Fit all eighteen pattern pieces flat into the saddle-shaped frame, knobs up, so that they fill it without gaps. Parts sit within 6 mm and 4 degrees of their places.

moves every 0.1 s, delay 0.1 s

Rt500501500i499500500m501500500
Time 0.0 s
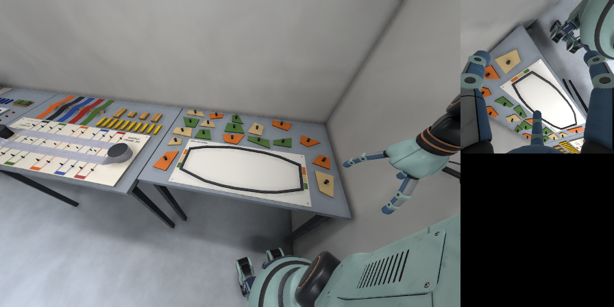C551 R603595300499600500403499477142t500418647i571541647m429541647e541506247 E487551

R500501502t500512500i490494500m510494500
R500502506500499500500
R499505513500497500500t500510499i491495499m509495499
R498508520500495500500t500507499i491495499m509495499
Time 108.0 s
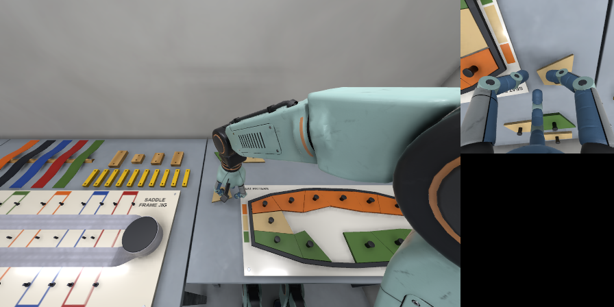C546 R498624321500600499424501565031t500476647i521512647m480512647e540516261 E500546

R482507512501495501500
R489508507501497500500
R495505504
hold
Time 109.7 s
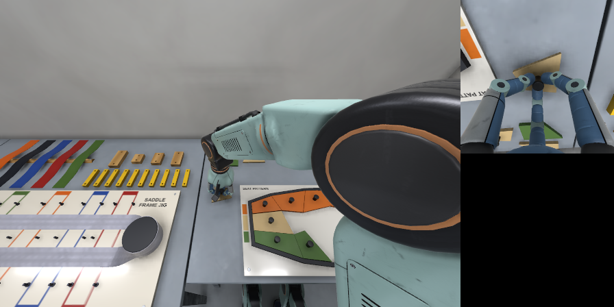C546 R492634325500600500421500561011t500488648i513508648m488507648e535521268 E500546

Rt500509494i489494493m512493492
R500494500t500512493i486492491m515491490
R501487499
R504479498500503500500m514492492
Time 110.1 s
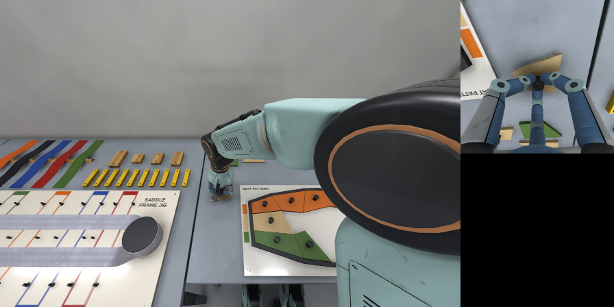C546 R493631325500600500421500561008t500489646i512507646m490506646e535520267 E500546

R510476496500507500500
R519479492500513500500
R529485487500520500500
R541492482499528500500
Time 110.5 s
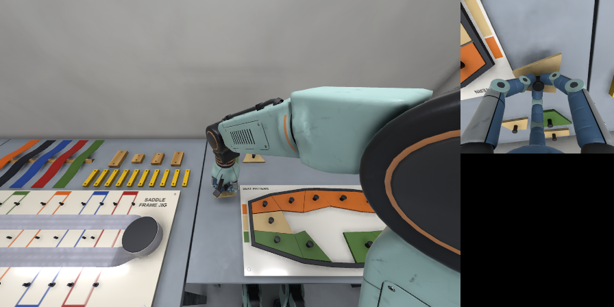C546 R499623322500600500431500572008t500489646i512507646m490506647e540517262 E500546

R549497479499533500500
R553499478500536500500
R553500478500536500500
R553500477499536499500
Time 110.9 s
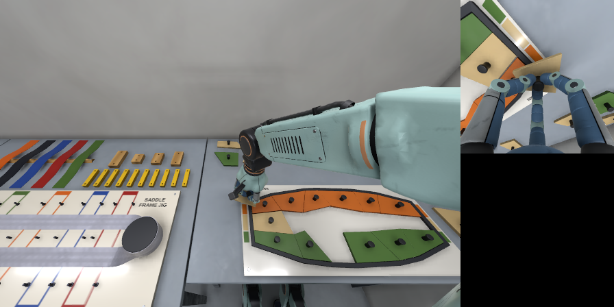C546 R520622313499600500474500597008t500489646i512507646m490506647e549511250 E500546

R553500477499537499500
R552499477500536499500
R552500477500535499500
R544503481499530499500
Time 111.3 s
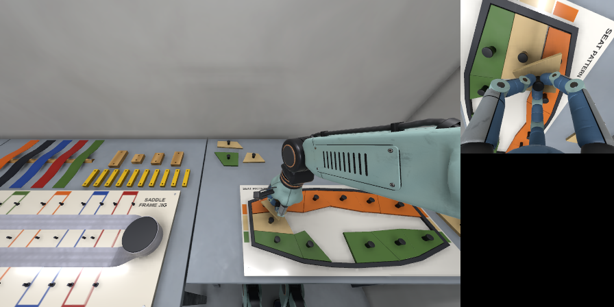C546 R543622303500600500529500596008t500489646i512507646m490506647e554508236 E500546

R535507486499524499500
R524513491500516498500
R514517494500509499500
R506512498499504499500
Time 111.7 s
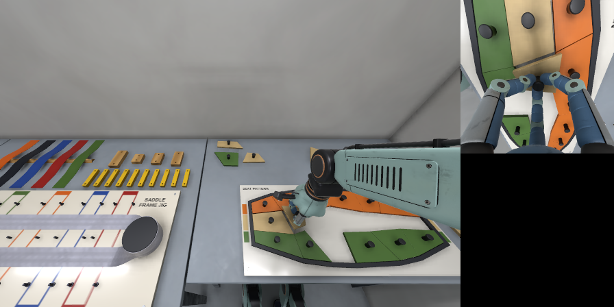C546 R556626298500600500557500582008t500489646i512507646m490506647e552507231 E500546

R502504500
hold
hold
R500502499502498500500
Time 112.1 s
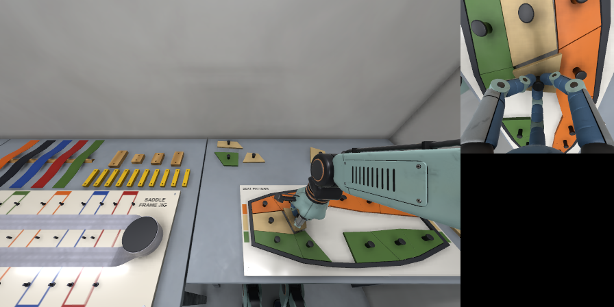C546 R557628297501600499559500581008t500489646i512507646m490506647e552507233 E500546

R500504498503497500500
R500505498
R500506500
R500507501
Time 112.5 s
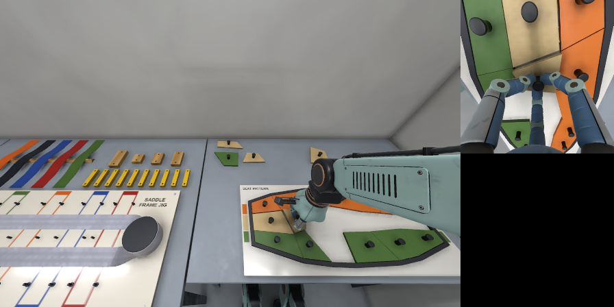C546 R557630297501600502557498582008t500489646i512507646m490506647e552507233 E500546

R499507500
R499505499
R499504499t500508496i490494494m511494494
Rt500503499i496498498m504498498
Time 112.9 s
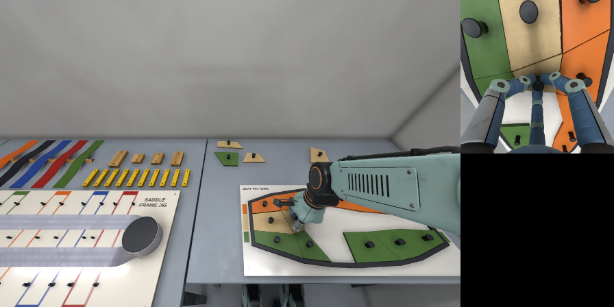C546 R557633297501600501557498582008t500489646i512507646m490506647e553508235 E500546

Rt500499500i501500500m499500500
Rt500497500i503501500m497501500
Rt500495500i504502500m496502500
Rt500488500i509505500m490506500
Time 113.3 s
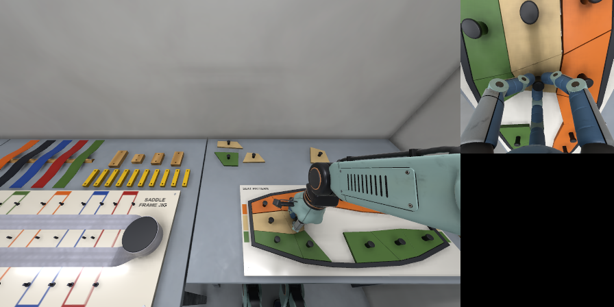C546 R557633297501600502557498582013t500487646i514508647m487507647e553508235 E500546

Rt500487500i506504500m492505500
Rt500488500m495503500
hold
Rt500496500
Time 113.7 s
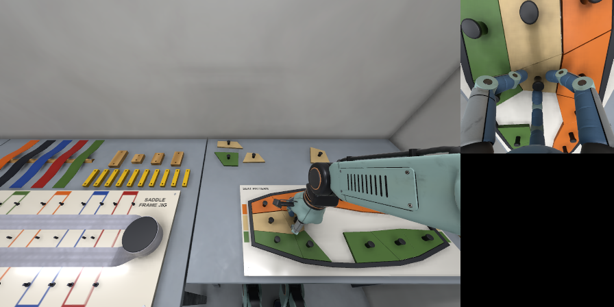C546 R557633297501600501557498582034t500473646i520512647m480512647e553508235 E500546

Rt500499500
hold
Rt500502500
hold
Rt500503501
R500498500t500503501
R500491500
R499484501t500502500
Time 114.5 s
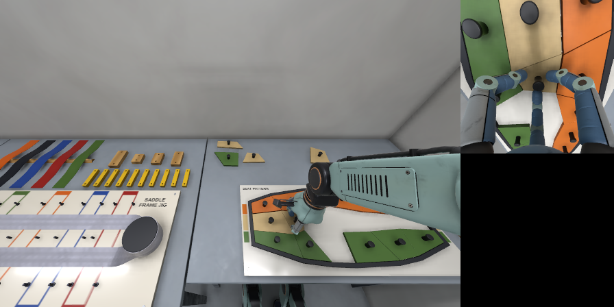C546 R557632297501600502557498582032t500475647i520512647m480512647e553508235 E500546

R497481504500499500500
R493482508500497500500
R487489516499494500500
R481496525499492500500
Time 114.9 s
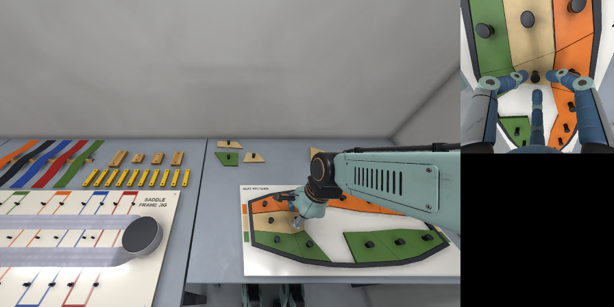C546 R554624299501600502554498584031t500476647i520512647m480512647e553507232 E500546

R473500536500489500500
R467500543500486500500
R465500545500485501500
R464500545500485501500
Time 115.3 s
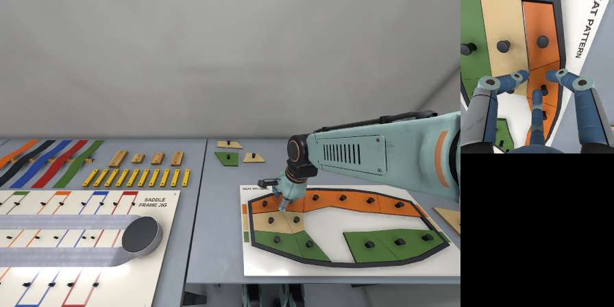C546 R542624315501600501538499592031t500476647i520512647m480512647e552510248 E500546

R464500546500485501500
R464501546500485500500
R465501545501485500500
R465500545501485501500
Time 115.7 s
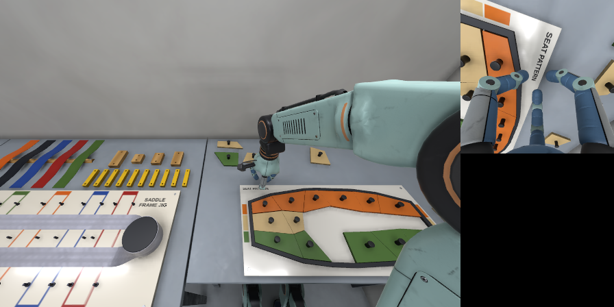C546 R526624335501600500517500599031t500476647i520512647m480512647e546518265 E500546

R465500546500485501500
R465501545500485500500
R465501545501485500500
R466500544501485501500
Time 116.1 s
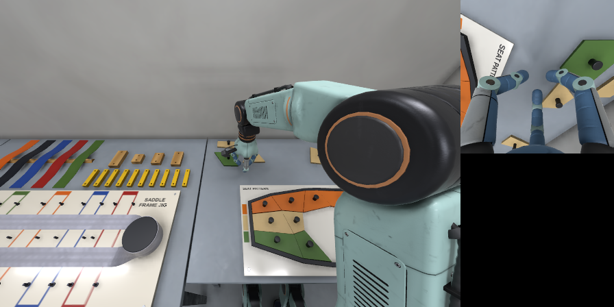C546 R513624352501600499497501600031t500476647i520512647m480512647e540526278 E500546

R470502538500487501500
R477505529500491500500
R485507520501494500500
R491508512501496501500
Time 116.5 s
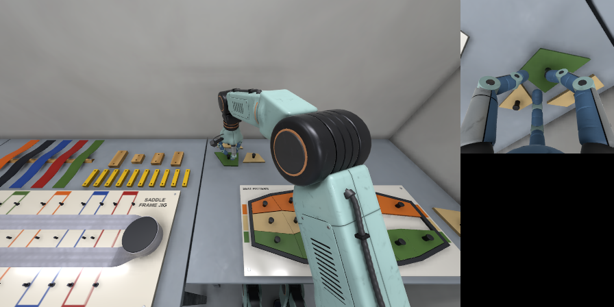C546 R499625370501600499477501597031t500476647i520512647m480512647e531543293 E500546

R496505506501498501500
hold
hold
hold
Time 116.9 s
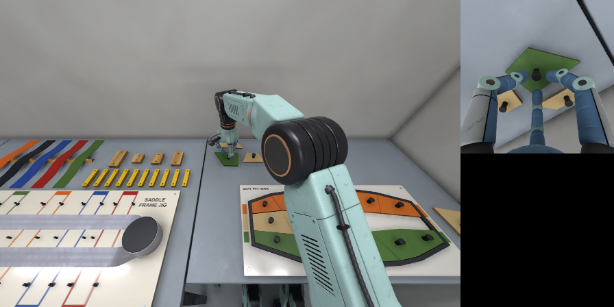C546 R498627372500600500474500597031t500476647i520512647m480512647e530545294 E500546

R501506499
R501511499t500506500i496497500m505497500
R501513499
R500513500t500506500i496497500m505497500
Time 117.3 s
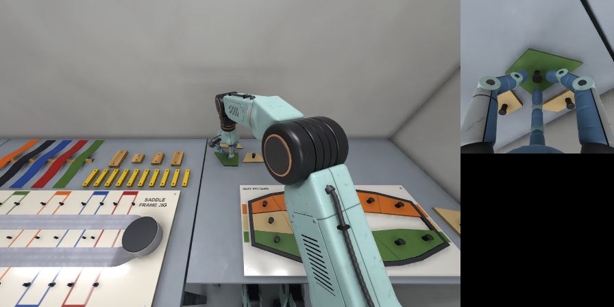C546 R498630372500600500474500597026t500479647i519511647m482511647e530545294 E500546

R500510500t500506500i495497500m505497500
R500506500t500506500i495497500m505497500
Rt500506500i495497500m505497500
Rt500506500i495497500m505497500
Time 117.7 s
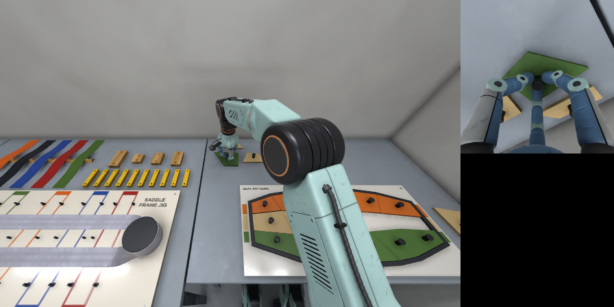C546 R498634372500600500474500597013t500487647i513508647m487507647e530546295 E500546

Rt500502499i499499499m502499499
Rt500505497i494497496m507496496
R500499500t500509495i489494493m512493493
R500494500t500512494i485492492m515491491
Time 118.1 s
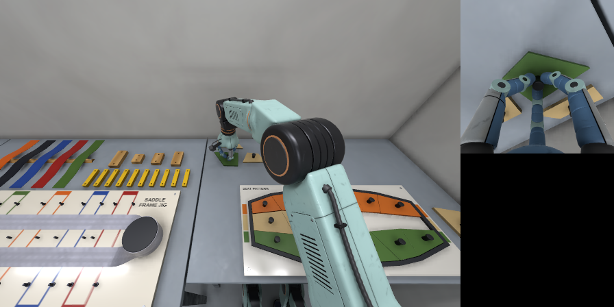C546 R498634372500600500474500597010t500488647i513507647m488507647e530546295 E500546

R500487500t500511494i486492492
R503480497
R508475491
R515478483
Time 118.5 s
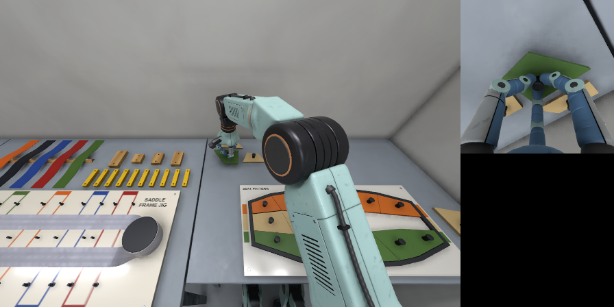C546 R498629371500600500474500597008t500489646i511507646m489507647e531544293 E500546

R522485476
R530492467
R536497460
R539499456
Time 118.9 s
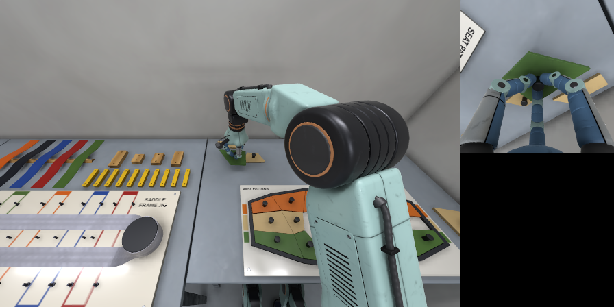C546 R508622361500600500474499597008t500489646i511507646m489507647e537532283 E500546

R540500455
R539500456
R539500456
R540500455
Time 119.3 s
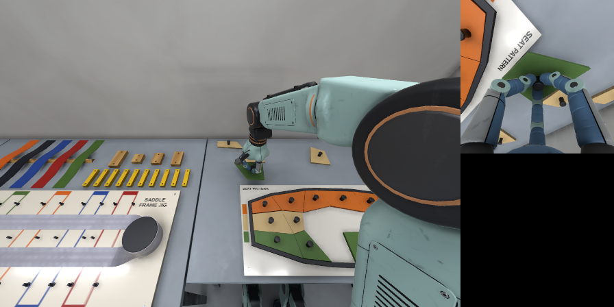C546 R527622339499600501475499597008t500489646i511507646m489507647e548516263 E500546

R540500455499500499500
R540499456
R539499457
R539500456
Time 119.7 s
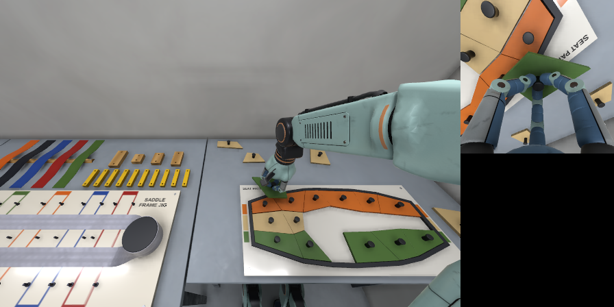C546 R544622320499600501474499597008t500489646i511507646m489507647e553510246 E500546

R540500456
R540500457
R540499456
R540499455
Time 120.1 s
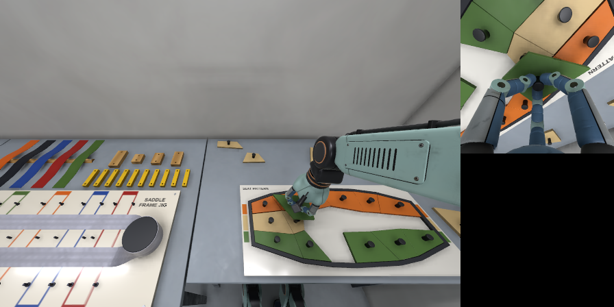C546 R559622303499600501474499597008t500489646i511507646m489507647e552507233 E500546

R539500457
R534503464
R527507471
R519513481
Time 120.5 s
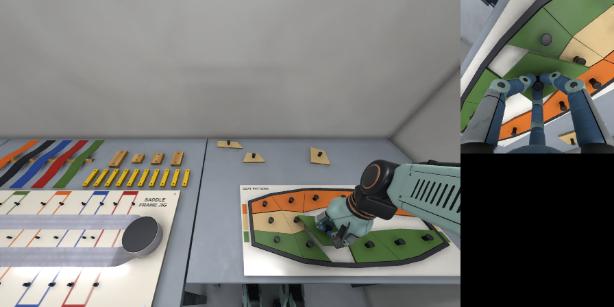C546 R575623285499600501475499597008t500489646i511507646m489507647e545507223 E500546

R512516489
R506511496499500499500
R502504499
hold
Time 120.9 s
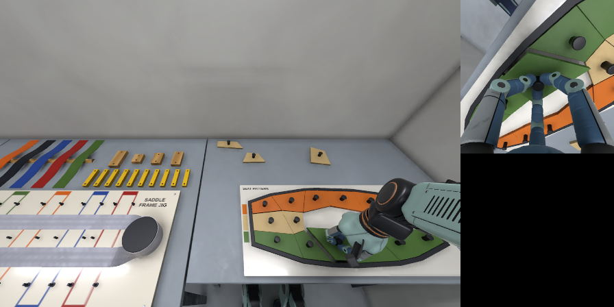C546 R581628279499600500475500597008t500489646i511507646m489507647e544507226 E500546

hold
R500501500502500499500t500510495i487493492m515491490
R499503499503500498500
R499504499
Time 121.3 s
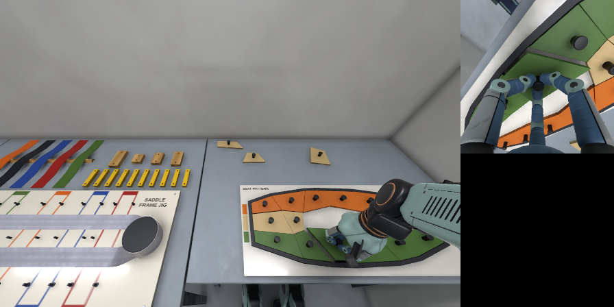C546 R581629279500600501475499597008t500489646i511507646m489507647e544507226 E500546

R500505501
hold
hold
hold
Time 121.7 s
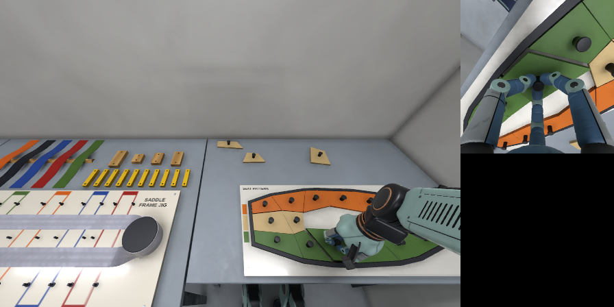C546 R581630279501600503475498597008t500489646i512507646m489507646e544507226 E500546

R500500500
R501501500
hold
R500500500
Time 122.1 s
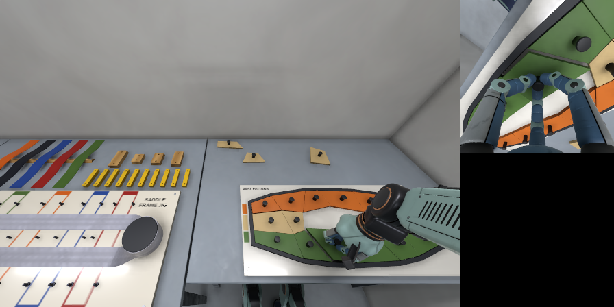C546 R581630279502600503475498597008t500489646i512507646m489506646e544507226 E500546

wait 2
Rt500507497i490495495m511493494
Rt500503499i496498499m504498498
Rt500499500i501501500m499501500
Rt500497500i503502500m497502500
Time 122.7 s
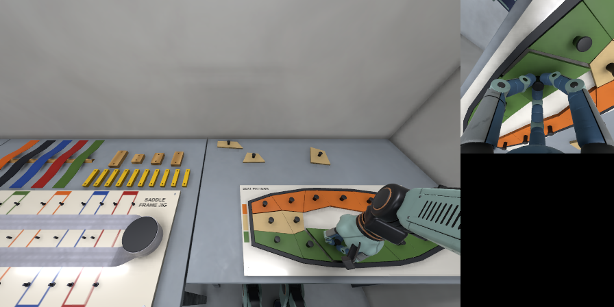C546 R581631279502600503475498597010t500489647i512507647m489507647e544507226 E500546

Rt500495499i504502499m496502499
Rt500488499i509505499m491505499
Rt500490500i508504500m493504500
Rt500494500i504502500
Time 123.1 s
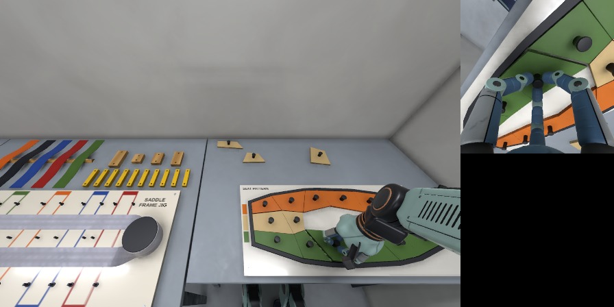C546 R581631279502600503475498597020t500482646i516509646m484509646e544507226 E500546

Ri501500501
hold
hold
R500491500
R499483501
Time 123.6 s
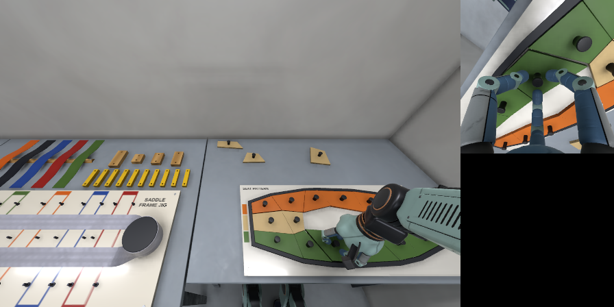C546 R581629279501600503474498597031t500477646i521511647m480512647e544507225 E500546

R497482504
R494486510
R487493519501500501500
R480498529
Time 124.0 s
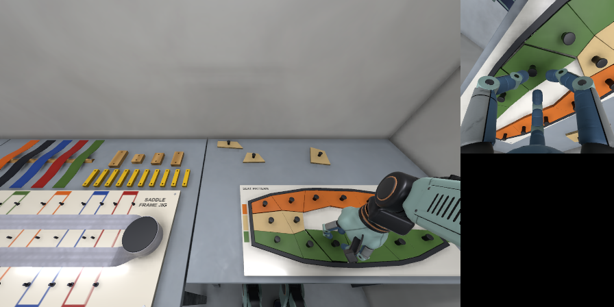C546 R578623284501600503475497597031t500477646i521511647m480512647e544507222 E500546

R472500539501501501500
R467500547502502501500
R464500551503502502500
R463500552
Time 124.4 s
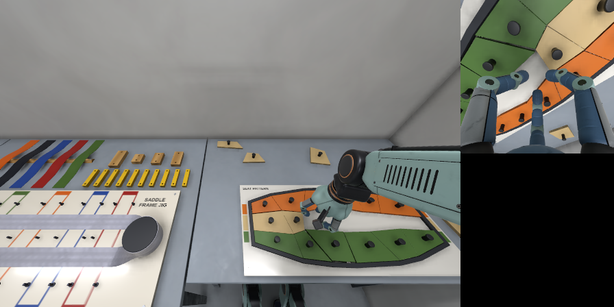C546 R567623300501600505476496597031t500477646i521511647m480512647e550507228 E500546

R463500552502501502500
R464500551503502502500
R464500551503502502500
R464501552503501502500
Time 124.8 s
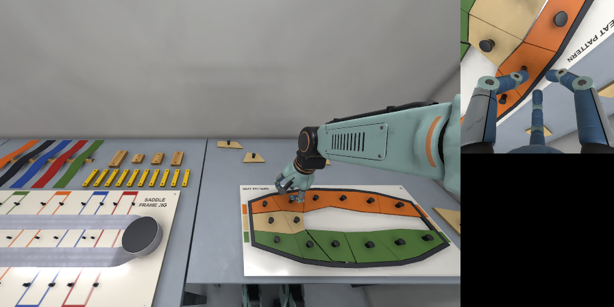C546 R551623322500600507479493597031t500477646i521511647m479512647e553509245 E500546

R464501552503501502500
R464500552503501502500
R464500552503502502500
R464500552
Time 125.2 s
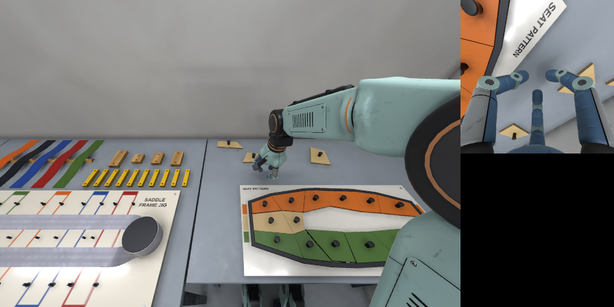C546 R535623345498599510481490598031t500477646i521511647m479512647e550516262 E500546

R465501551502501501500
R464501551503501502500
R464500552503502502500
R464500552503502502500
